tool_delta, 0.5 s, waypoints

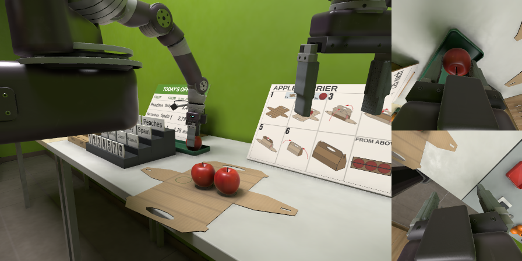R 205 36 352, -1 99 14, 100 0 7, 94. L -13 233 950, -10 99 3, -25 1 -97, 64. Base. Camera 277, 0 20 98, 100 1 0

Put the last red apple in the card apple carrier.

R546497531503505488431 L500548458500500500497 B500500500
